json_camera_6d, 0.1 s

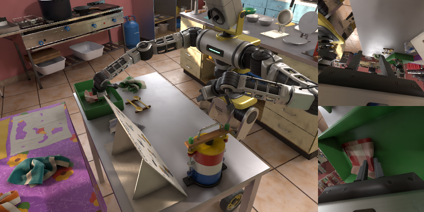R -352 -49 1404, -25 43 87, 38 87 -32, 18. L 200 -37 1032, -24 23 94, -93 23 -29, 51. Base. Camera 757, -4 -83 -56
{"right": {"position": [-0.352, -0.049, 1.404], "rotation": [0.890, -0.248, 0.383, 0.379, 0.869, -0.318], "gripper": 0.018}, "left": {"position": [0.200, -0.037, 1.032], "rotation": [0.288, 0.944, -0.160, -0.928, 0.234, -0.290], "gripper": 0.051}, "base": [0.000, 0.000, 0.000]}

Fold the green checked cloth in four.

{"right": {"position": [-0.350, -0.050, 1.399], "rotation": [0.890, -0.249, 0.382, 0.384, 0.861, -0.334], "gripper": 0.018}, "left": {"position": [0.200, -0.037, 1.032], "rotation": [0.288, 0.944, -0.160, -0.928, 0.234, -0.290], "gripper": 0.051}, "base": [0.000, 0.000, 0.000]}
